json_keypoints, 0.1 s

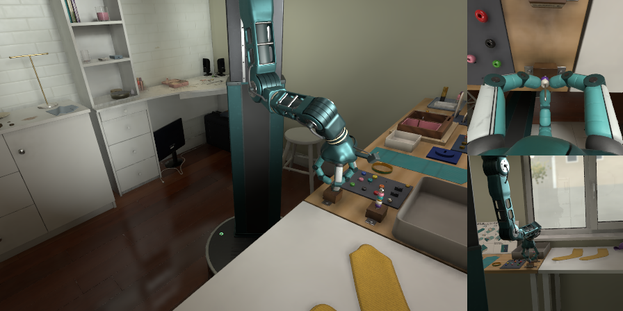R 333 220 45, 0 0 -100, 35 -94 0, 17, tips 0 -17 136, 14 8 137, -15 8 137. Base. Camera 1019 -12 501, -89 -7 -45, -6 100 -5
{"arm": {"points": [332.2, 220.5, 164.6, 326.2, 237.7, 44.6, 339.0, 203.1, 44.6], "thumb": [0.0, -16.8, 136.5], "index": [14.4, 8.3, 136.9], "middle": [-14.6, 8.4, 136.9]}, "base": [0.0, 0.0, 0.000]}

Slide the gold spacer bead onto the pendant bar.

{"arm": {"points": [332.3, 220.6, 171.6, 326.2, 238.0, 51.6, 339.2, 203.0, 51.7], "thumb": [0.0, -16.1, 136.5], "index": [14.6, 8.7, 136.9], "middle": [-14.9, 8.3, 136.8]}, "base": [0.1, 0.0, 0.000]}
